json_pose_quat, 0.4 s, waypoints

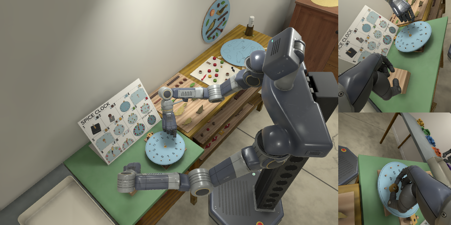R 483 -95 82, 0 0 -100, -22 98 0, 12, tips 17 28 107, 18 64 108, 6 45 63, -10 43 56, -22 42 51. L 616 219 157, 0 0 -100, -14 99 0, 9, tips 17 -30 106, 18 -64 108, 7 -44 74, -10 -40 66, -21 -39 60. Base. Camera 353 739 1296, 11 -62 -77, -99 -9 -7
{"right": {"position": [0.483, -0.095, 0.082], "rotation": [0.001, -0.108, 0.994, -0.002], "gripper": 0.012, "thumb": [0.017, 0.028, 0.107], "index": [0.018, 0.064, 0.108], "middle": [0.006, 0.045, 0.063], "ring": [-0.010, 0.043, 0.056], "little": [-0.022, 0.042, 0.051]}, "left": {"position": [0.616, 0.219, 0.157], "rotation": [0.000, -0.073, 0.997, 0.001], "gripper": 0.009, "thumb": [0.017, -0.030, 0.106], "index": [0.018, -0.064, 0.108], "middle": [0.007, -0.044, 0.074], "ring": [-0.010, -0.040, 0.066], "little": [-0.021, -0.039, 0.060]}, "base": [0.000, 0.000, 0.000]}

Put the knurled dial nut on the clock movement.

{"right": {"position": [0.523, -0.030, 0.087], "rotation": [0.003, -0.189, 0.982, 0.001], "gripper": 0.000, "thumb": [0.018, 0.034, 0.104], "index": [0.019, 0.056, 0.105], "middle": [0.006, 0.044, 0.063], "little": [-0.022, 0.042, 0.050]}, "left": {"position": [0.616, 0.220, 0.157], "middle": [0.007, -0.044, 0.073]}}
